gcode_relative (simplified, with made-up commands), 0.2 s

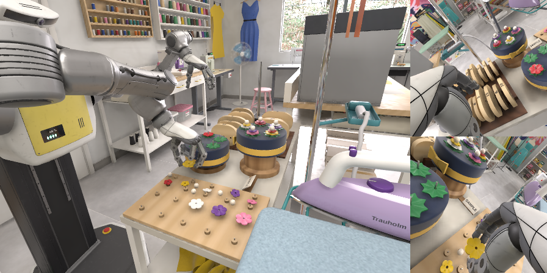R 538 82 108, -1 -1 -100, 98 21 -1, 34, tips 14 25 134, 26 76 136, 7 76 135, -11 45 61. L 403 502 269, 0 0 -100, -100 0 0, 104, tips 9 10 133, 25 -112 135, 6 -113 135, -11 -113 131. Base. Camera 831 -468 452, -36 85 -38, 93 37 -5

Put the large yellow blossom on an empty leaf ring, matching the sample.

T1 G91 G1 X8.9 Y44.6 Z17.1 A0.2 B0.1 C4.8 S19.6
T1 M100 (ring) 0.0 1.5 -0.8
